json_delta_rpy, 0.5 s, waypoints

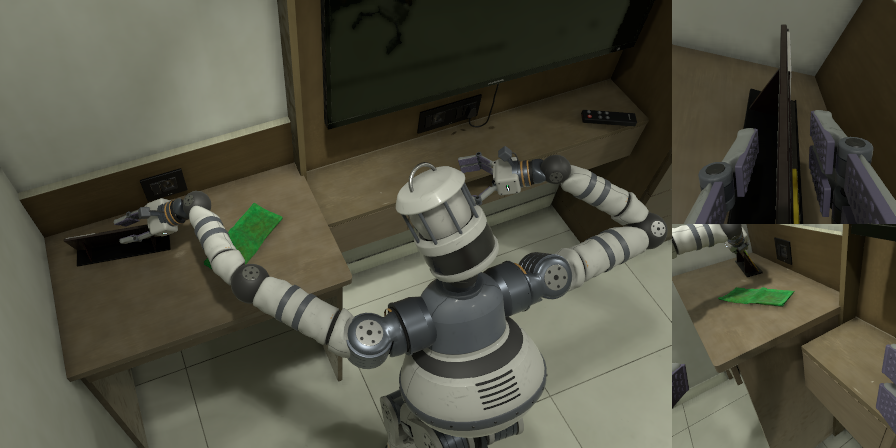R 344 -153 221, 46 82 -36, 84 -53 -13, 120. L 607 658 100, 32 82 -47, 92 -15 37, 36. Camera -495 500 1462, 55 -21 -81, -37 -93 -1

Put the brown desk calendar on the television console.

{"right": {"position": {"x": -0.1, "y": 0.0, "z": 0.0}}, "left": {"position": {"x": -0.1, "y": -0.2, "z": 0.1}, "grip": 0.02}}
